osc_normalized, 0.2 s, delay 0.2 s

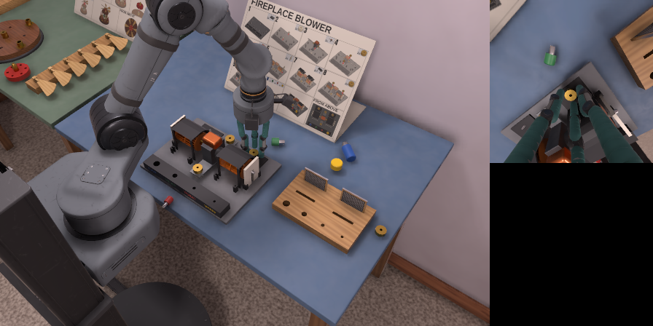R 485 -81 47, -1 0 -100, 7 -100 0, 31. Base. Camera -143 -593 940, 49 43 -76, 63 -78 -3

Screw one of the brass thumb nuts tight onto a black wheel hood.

[-0.001, 0.005, 0.002, 0.003, -0.008, 0.674, 0.52, 0.000, 0.000, 0.000]
